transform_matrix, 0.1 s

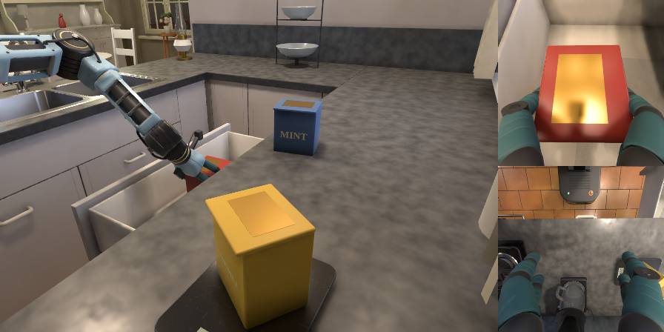R 475 14 1196, 0 0 -100, 0 100 0, 112, tips 19 -66 131, 19 66 131, -19 66 131, -19 -66 131. L 289 671 822, 0 61 -79, 100 0 0, 95, tips 19 59 131, 19 -52 133, -19 -51 133, -19 52 134. Camera 834 44 1283, -47 75 -46, 85 52 -2
right matrix: -1.000 0.000 -0.002 0.475 0.000 1.000 -0.002 0.014 0.002 -0.002 -1.000 1.196; gripper: 0.112; thumb: 0.019 -0.066 0.131; index: 0.019 0.066 0.131; middle: -0.019 0.066 0.131; ring: -0.019 -0.066 0.131
left matrix: -0.002 1.000 -0.003 0.289 0.790 0.004 0.614 0.671 0.614 -0.001 -0.790 0.822; gripper: 0.095; thumb: 0.019 0.059 0.131; index: 0.019 -0.052 0.133; middle: -0.019 -0.051 0.133; ring: -0.019 0.052 0.134

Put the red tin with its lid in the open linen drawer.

right matrix: -1.000 0.000 -0.001 0.475 0.000 1.000 -0.002 0.014 0.001 -0.002 -1.000 1.196
left matrix: -0.003 1.000 -0.003 0.289 0.789 0.004 0.614 0.672 0.614 -0.001 -0.789 0.817; gripper: 0.080; thumb: 0.019 0.035 0.135; index: 0.019 -0.019 0.132; middle: -0.019 -0.026 0.134; ring: -0.019 0.048 0.134
